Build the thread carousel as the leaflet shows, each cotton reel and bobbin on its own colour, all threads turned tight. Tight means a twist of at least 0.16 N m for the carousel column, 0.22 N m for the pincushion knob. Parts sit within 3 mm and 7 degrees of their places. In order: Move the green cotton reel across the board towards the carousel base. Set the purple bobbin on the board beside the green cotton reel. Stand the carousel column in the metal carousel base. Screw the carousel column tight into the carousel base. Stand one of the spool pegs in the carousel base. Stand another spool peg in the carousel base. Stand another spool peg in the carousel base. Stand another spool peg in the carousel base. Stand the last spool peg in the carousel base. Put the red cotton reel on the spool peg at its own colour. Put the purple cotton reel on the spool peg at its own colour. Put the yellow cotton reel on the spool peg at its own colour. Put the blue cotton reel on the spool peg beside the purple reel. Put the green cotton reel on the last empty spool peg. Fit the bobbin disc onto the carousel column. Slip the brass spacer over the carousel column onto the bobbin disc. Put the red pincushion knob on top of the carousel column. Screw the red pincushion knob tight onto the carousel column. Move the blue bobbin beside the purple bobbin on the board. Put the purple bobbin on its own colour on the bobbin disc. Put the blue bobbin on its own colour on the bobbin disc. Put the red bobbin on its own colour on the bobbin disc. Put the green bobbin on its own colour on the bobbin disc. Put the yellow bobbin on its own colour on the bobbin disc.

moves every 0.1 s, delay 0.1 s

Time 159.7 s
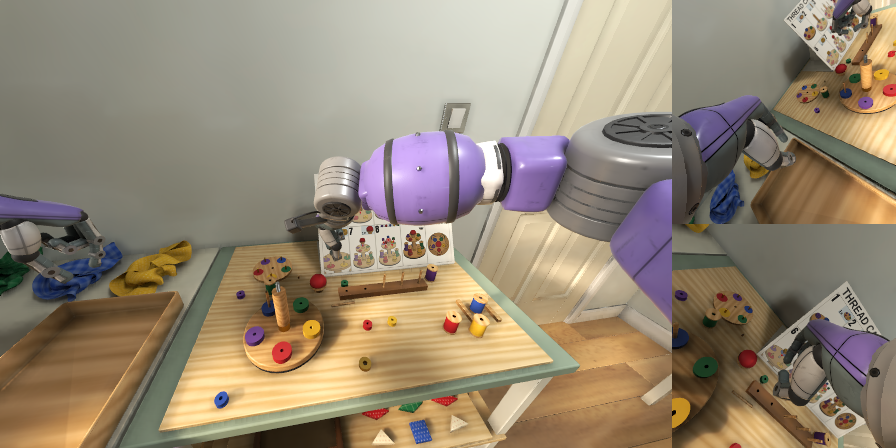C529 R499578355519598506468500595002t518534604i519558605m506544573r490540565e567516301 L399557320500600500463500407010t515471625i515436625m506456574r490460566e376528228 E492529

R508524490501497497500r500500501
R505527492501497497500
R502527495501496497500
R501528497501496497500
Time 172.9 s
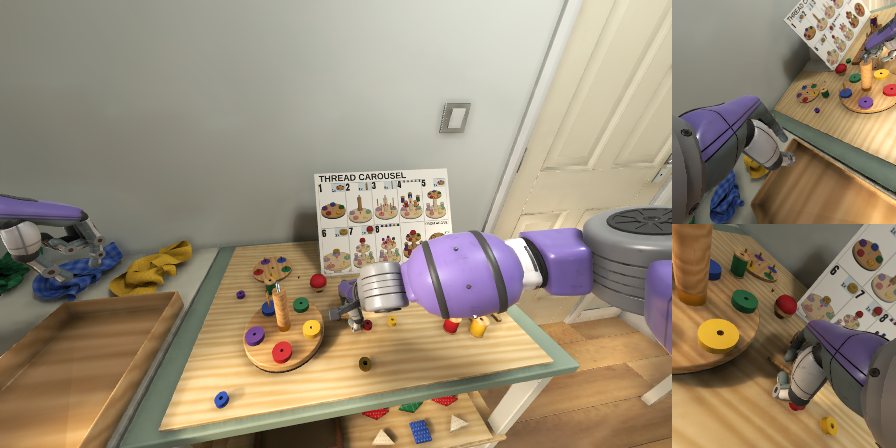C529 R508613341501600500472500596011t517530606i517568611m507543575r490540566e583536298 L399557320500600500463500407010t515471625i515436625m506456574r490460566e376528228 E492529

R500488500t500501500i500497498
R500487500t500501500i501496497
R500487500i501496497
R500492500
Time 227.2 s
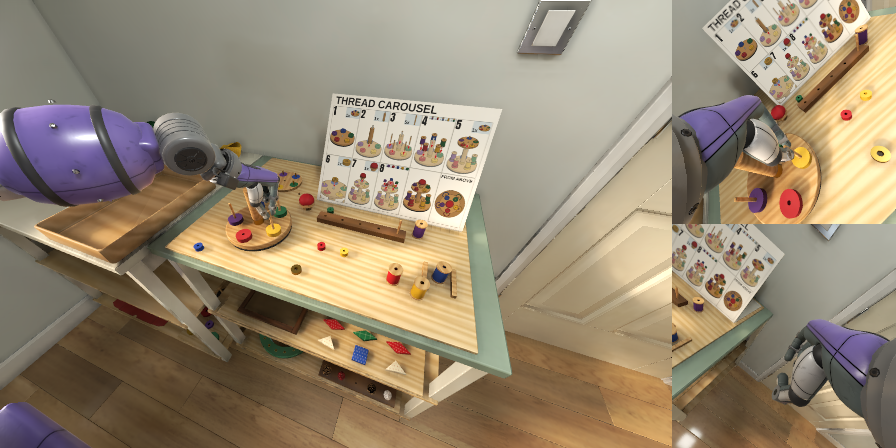C543 R616552299500600500518500598012t517528606i518566608m506543574r490540566e620537209 L461586352500600500443500418000t515465625i517448626m506456571r490460563e389528286 E520543

hold
L500502500
L500505500
L500506500
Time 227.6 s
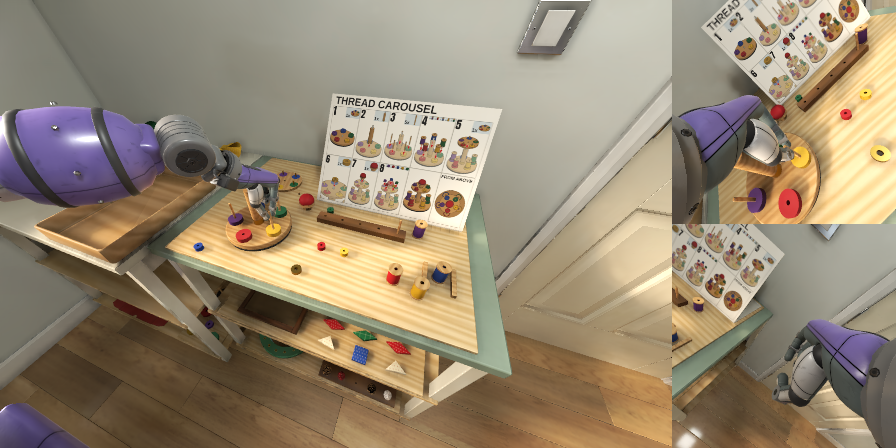C543 R616552299500600500518500598012t517528606i518566608m506543574r490540566e620537209 L461587352500600500443500418000t515465625i517448626m506456571r490460563e389529286 E520543

L500505500
hold
hold
hold
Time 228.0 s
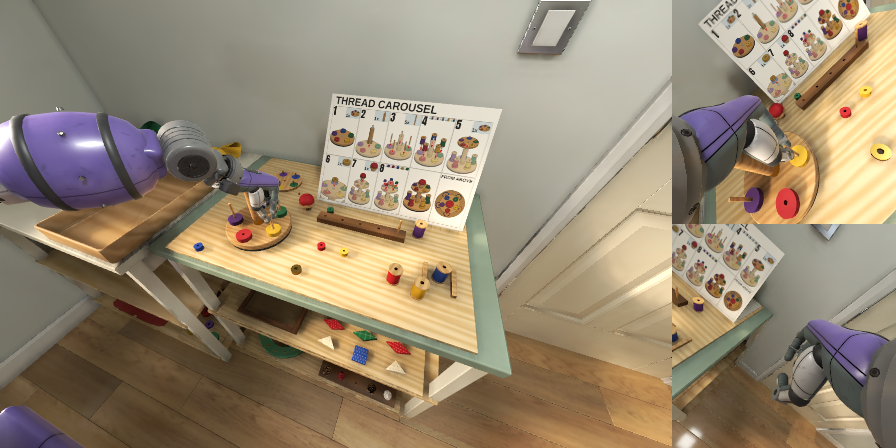C543 R616552299500600500518500598012t517528606i518566608m506543574r490540566e620537209 L461588352500600500443500418000t515465625i517448626m506456571r490460563e389529286 E520543

Lt500497499i500501500
Lt500499500i500499500
Lt500501500
Lt500502500i500499500
Lt500503500i500498500
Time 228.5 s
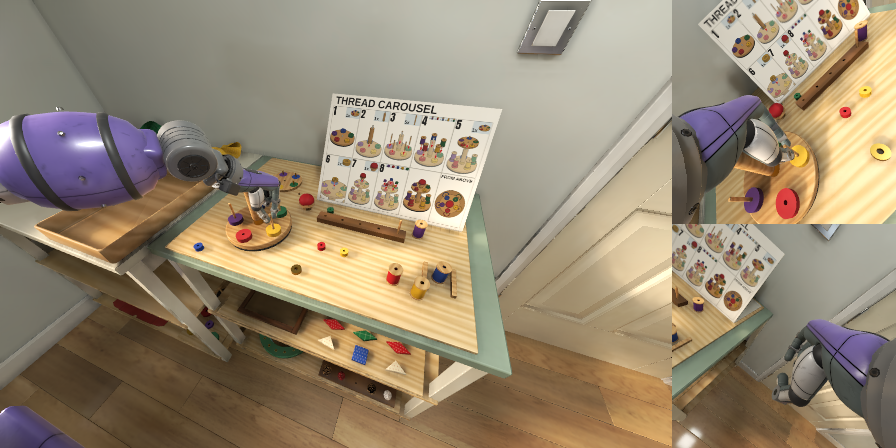C543 R616552299500600500518500598012t517528606i518566608m506543574r490540566e620537209 L461588351500600500443500418000t515466625i517446626m506456571r490460563e389529286 E520543

Lt500503500
Lt500507500i498490500m500500501r500500501
Lt500505500i498490500m500500502r500500502
Lt500501499r500500502
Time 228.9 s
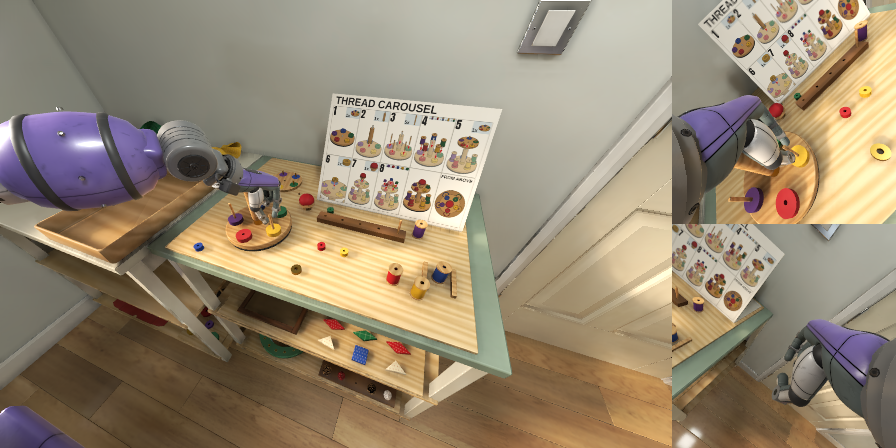C543 R616552299500600500518500598012t517528606i518566608m506543574r490540566e620537209 L461588351500600500443500418010t515472625i515438626m507456572r490460564e389529286 E520543

Lm500500502r500500502
hold
hold
L500497500
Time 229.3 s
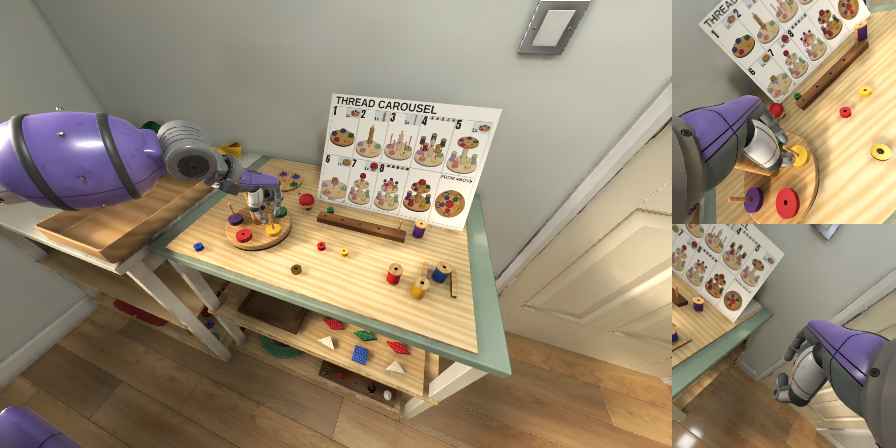C543 R616552299500600500518500598012t517528606i518566608m506543574r490540566e620537209 L461588351500600500443500418010t515471624i515436626m507456574r490460566e389529286 E520543

L500492500500499500500
L501483500500498500500
L504473500500497500500
L517473501500496500500
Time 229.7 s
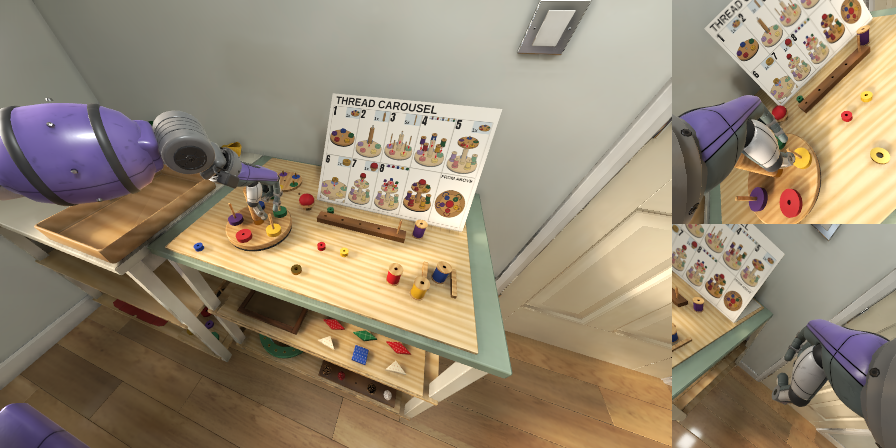C543 R616552299500600500518500598012t517528606i518566608m506543574r490540566e620537209 L462581351500600500445500417010t515471624i515435626m507456574r490460566e389528286 E520543

L538483501500496501500e522488525
L555493501500496501500e534485536
L561498500500496500500e542485538
L563499500500496500500
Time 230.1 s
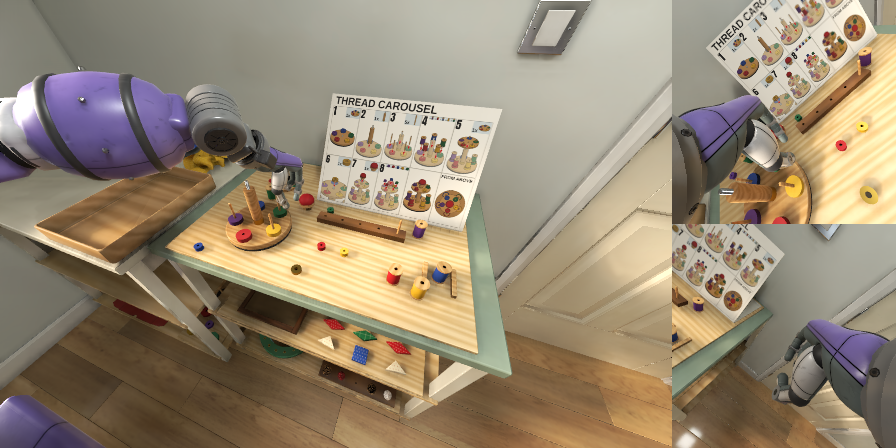C543 R616552299500600500518500598012t517528606i518566608m506543574r490540566e620537209 L482577352499600500450499413010t515471624i515435626m507456574r490460566e401522298 E520543

L563500500500496500500
L562500500501496500500
L561500500501496500500e556493525
L563501500500496499500e558495521
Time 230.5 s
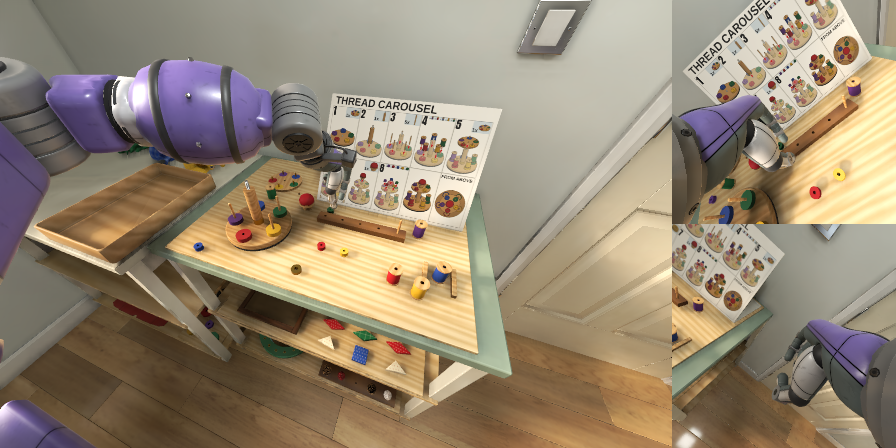C543 R616551299500600500518500598012t517528606i518566608m506543574r490540566e620537209 L508577352499600500455499410010t515471624i515435626m507456574r490460566e424519311 E520543

L563501500500496499500e561495516
L559503500501496500500
L557505500501496500500
L543512500501496500500
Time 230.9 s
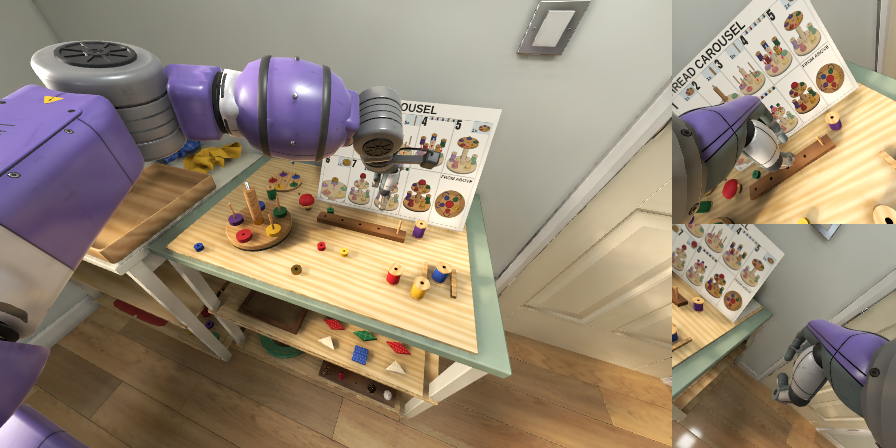C543 R616552299500600500518500598012t517528606i518566608m506543574r490540566e620537209 L533578352499600499461499408010t515471624i515435626m507456574r490460566e450519316 E520543

L524521500501496499500
L507523501501496499500
L500518500
L500509500500499500500e503501500
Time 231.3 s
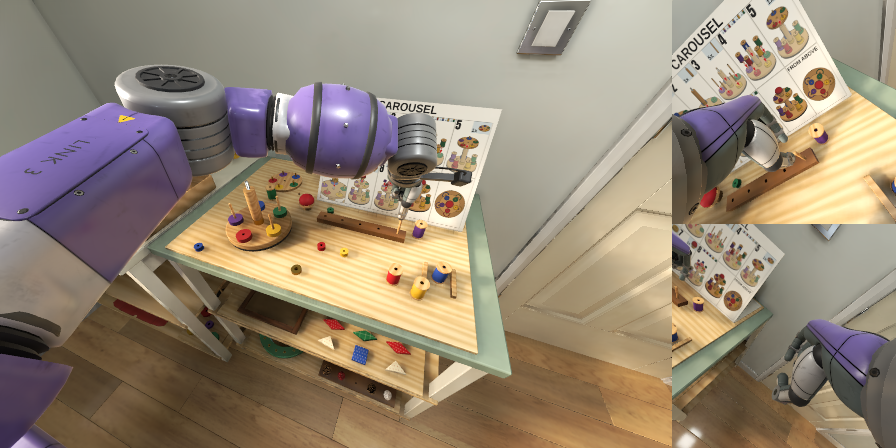C543 R616552299500600500518500598012t517528606i518566608m506543574r490540566e620537209 L540586351500600500466500406010t515471624i515435626m507456574r490460566e457524317 E520543

hold
hold
L499500500
hold
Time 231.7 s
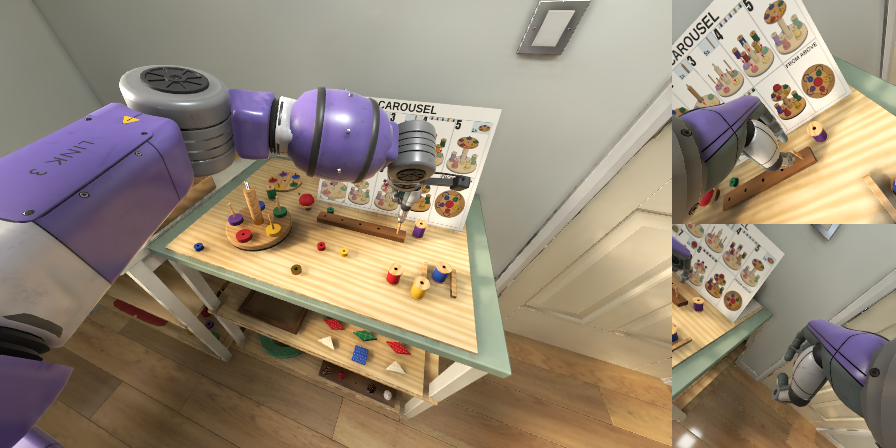C543 R616552299500600500518500598012t517528606i518566608m506543574r490540566e620537209 L540587351499600500466500406010t515471624i515435626m507456574r490460566e458523317 E520543

L500503500
L500508500
L500512500
L500514500500500499500
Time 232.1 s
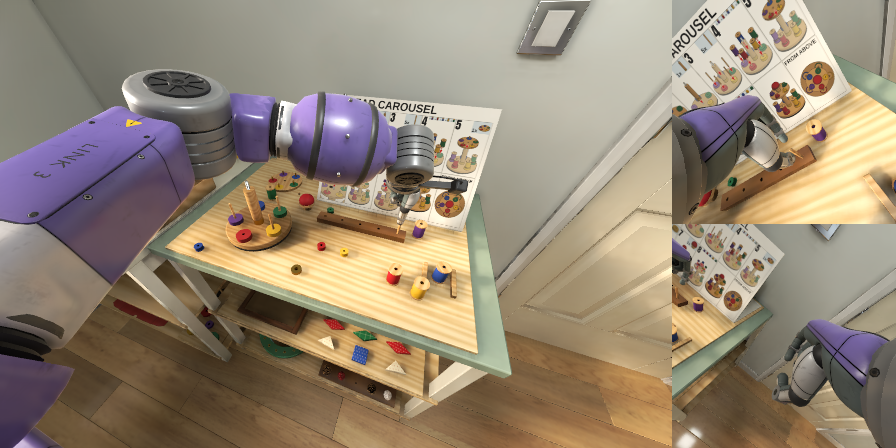C543 R616552299500600500518500598012t517528606i518566608m506543574r490540566e620537209 L540590351499600500466499406010t515471624i515435626m507456574r490460566e458525317 E520543

L500513500
L499509499
L500504500
hold
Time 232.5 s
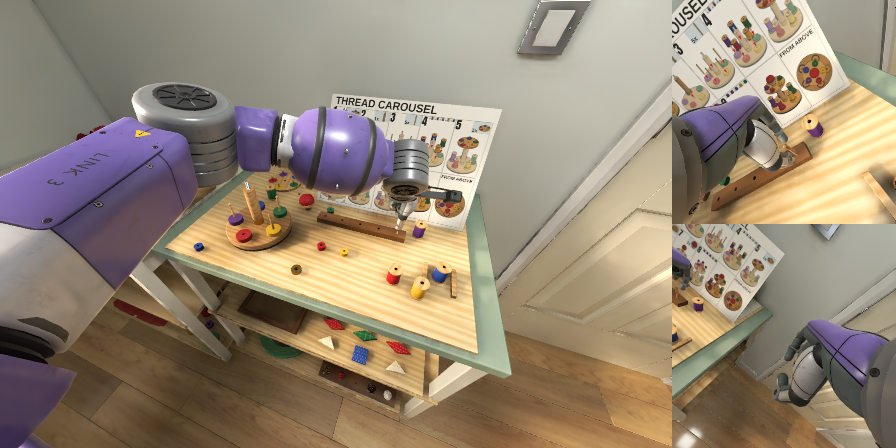C543 R616552299500600500518500598012t517528606i518566608m506543574r490540566e620537209 L540594351500600500466500406010t515471624i515435626m507456574r490460566e458528317 E520543

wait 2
Lt500495500i501507499
L500500499501500500500
Li501506500
Lt500496500i500504500
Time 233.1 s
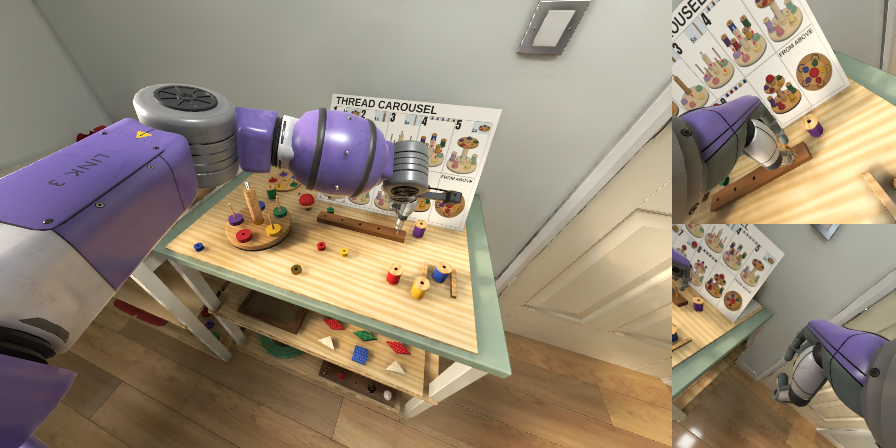C543 R616552299500600500518500598012t517528606i518566608m506543574r490540566e620537209 L540594351500600501466501406003t515467624i516442625m507456574r490460566e458528317 E520543

Li500504500
Lt500496500i501505500
Lt500496500i501505500
Lt500498499i500502499
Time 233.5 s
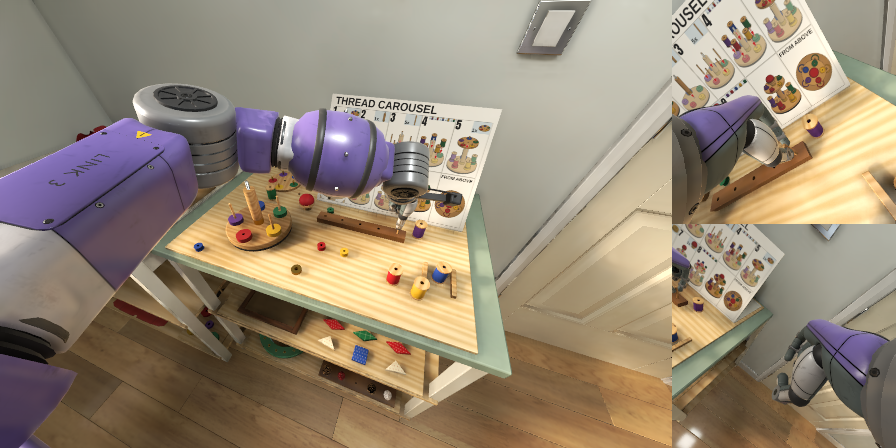C543 R616552299500600500518500598012t517528606i518566608m506543574r490540566e620537209 L540594351500600501466501406000t515464624i516445626m507456574r490460566e458528317 E520543

Li500503498m500500498r500500499
Li500502498m500500497r500500498
Li500500499r500500497
L500499500t501496499i500499499m500500498
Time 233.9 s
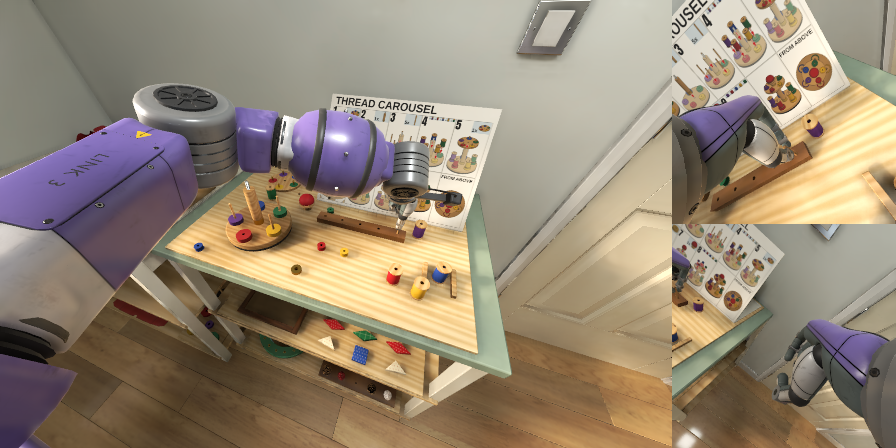C543 R616552299500600500518500598012t517528606i518566608m506543574r490540566e620537209 L540594351500600501466501406000t515466624i517449626m507456572r490460564e458528317 E520543

L500497500
L500495500
L500493500
L500492500
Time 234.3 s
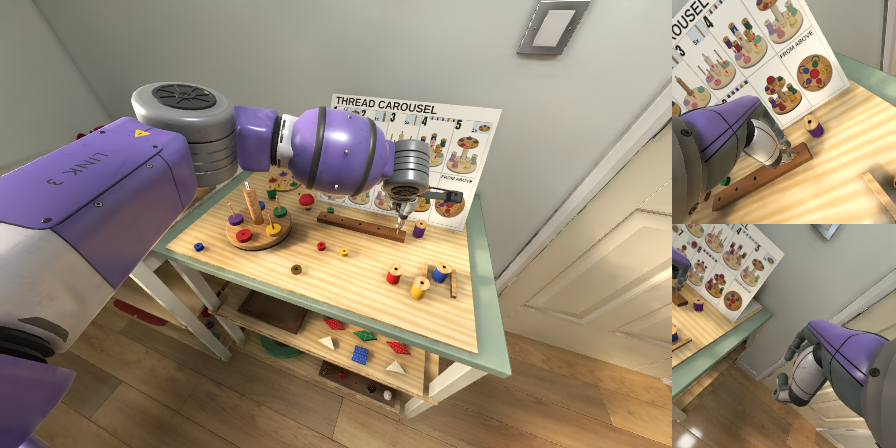C543 R616552299500600500518500598012t517528606i518566608m506543574r490540566e620537209 L540592351500600501466501406000t515466624i517449626m507456571r490460563e458527317 E520543

L500491500
L500490500
L500490501
L500493501
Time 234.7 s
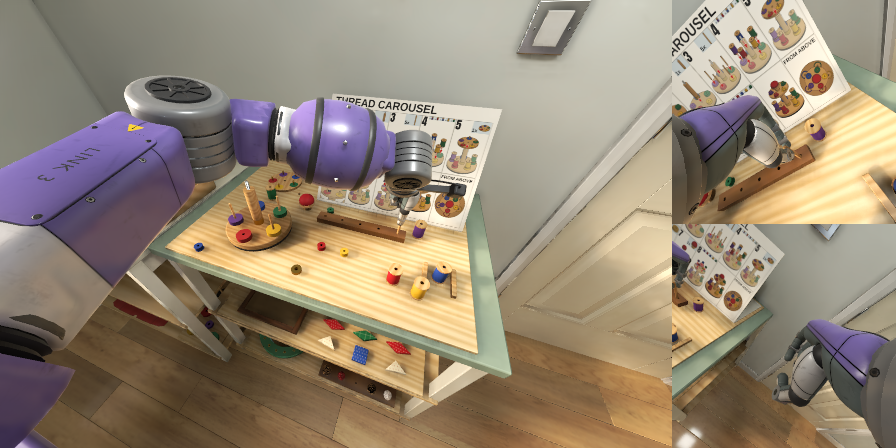C543 R616552299500600500518500598012t517528606i518566608m506543574r490540566e620537209 L540588351500600501466501406000t515466624i517449626m507456571r490460563e457525317 E520543

L500498500
hold
hold
L499495500500498500500
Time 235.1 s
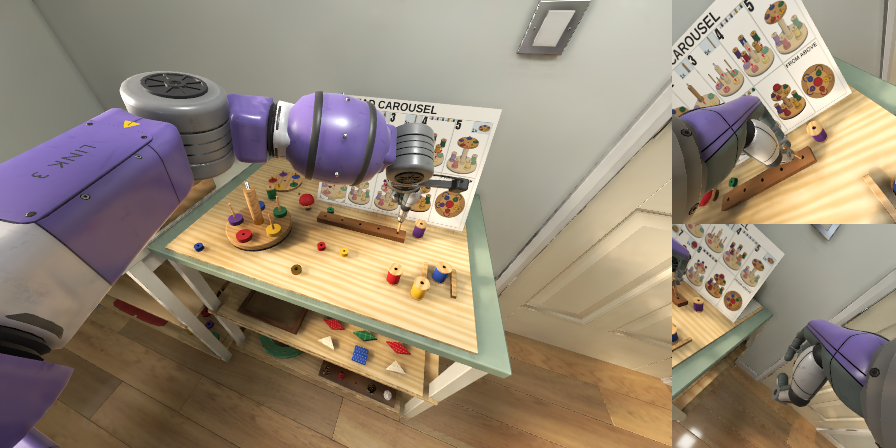C543 R616552299500600500518500598012t517528606i518566608m506543574r490540566e620537209 L540587351500600501466501406000t515466624i517449626m507456571r490460563e457525317 E520543

L497489498500496500500e498490499
L487487491500494500500e490486499
L475490483500492500500
L464492478499490500500
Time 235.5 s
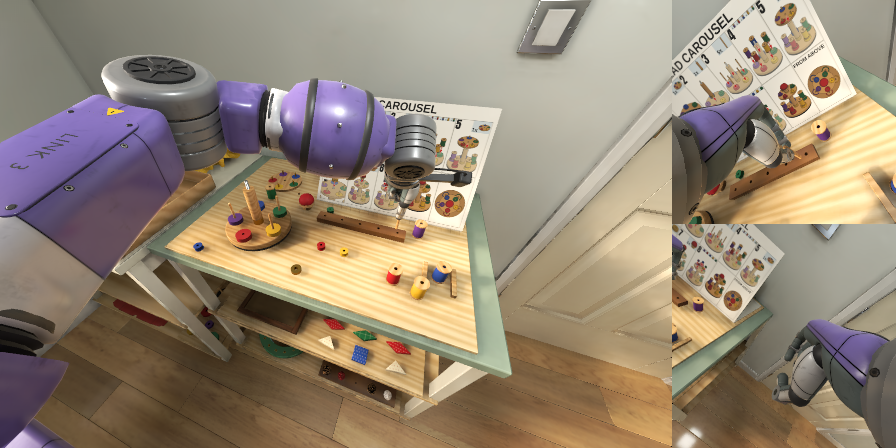C543 R616552299500600500518500598012t517528606i518566608m506543574r490540566e620537209 L534583348501600501474501403000t515466624i517449626m507456571r490460563e453520317 E520543

L457494477499490501500
L452496479500490501500
L451497482500490501500e461493493
L449497485499490501500
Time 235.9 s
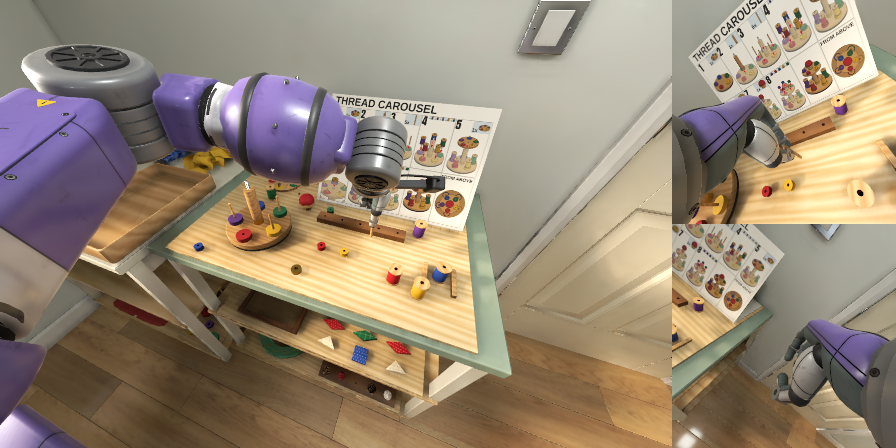C543 R616551299500600500518500598012t517528606i518566608m506543574r490540566e620537209 L515580339501600501488501401000t515466624i517449626m507456571r490460563e437518315 E520543

L449497487499490501500
L447497490499490501500
L447498494499490501500e457502483
L446497498499489501500e455500479
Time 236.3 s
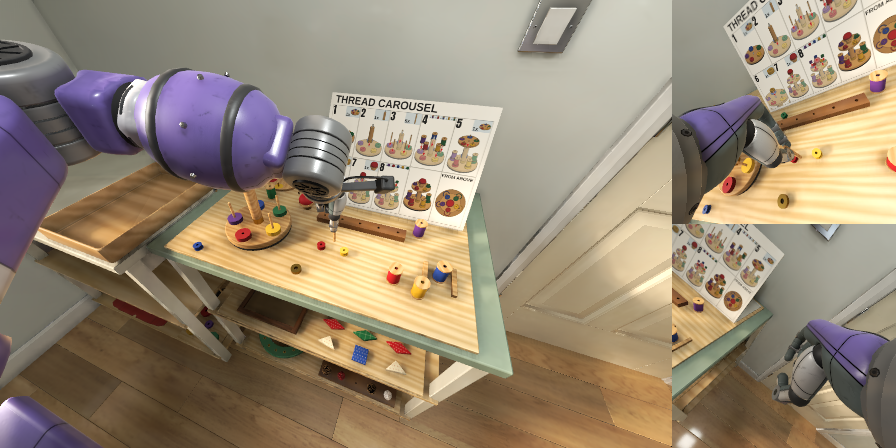C543 R616551299500600500518500598012t517528606i518566608m506543574r490540566e620537209 L493579335500600501503501400000t515466624i517449626m507456571r490460563e419518309 E520543

L446497501499489500500e455503475
L448498503500490501500e458508474
L448497507500490501500e462508472
L449498510500490501500e465507471
